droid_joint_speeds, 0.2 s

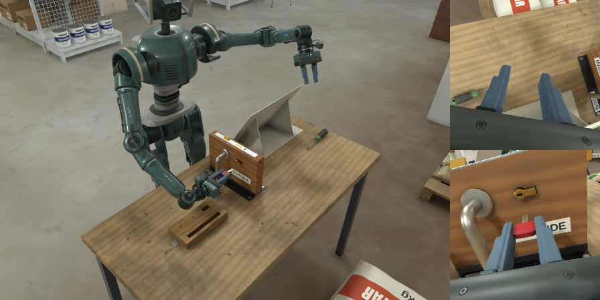R joints 42 26 -58 41 -29 82 -117, 505 -107 121, -2 100 1, 100 2 0, 25. L joints 76 69 -55 93 -92 78 -2, 547 377 395, 51 -24 -82, -42 -91 1, 36. Torso joints 496. Base. Camera 1346 -920 1131, -57 55 -60, 70 72 0

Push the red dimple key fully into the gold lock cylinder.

[-0.06, 0.34, 0.02, 0.80, -0.04, -0.46, 0.26, 0.99, 0.00, 0.00, 0.00, 0.00, 0.00, 0.00, 0.00, 0.68, 0.000, 0.000, 0.000, 0.00]
